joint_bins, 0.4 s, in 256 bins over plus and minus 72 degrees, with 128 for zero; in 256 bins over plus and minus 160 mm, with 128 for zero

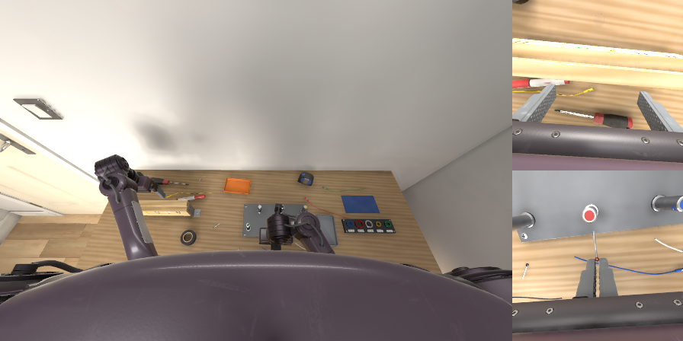R joints -19 8 -23 111 -69 -90 -85, 247 -66 72, 0 0 -100, -3 -100 0, 4. L joints 6 3 33 95 -1 -101 -32, 417 449 132, 0 0 -100, 0 100 0, 110. Torso joints 888. Base. Head 0 57. Camera 124 1 785, 54 0 -84, 0 -100 0

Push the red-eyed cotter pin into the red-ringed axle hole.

129 128 128 127 128 128 127 1 128 128 128 128 128 128 128 255 128 128 128 128 128 128
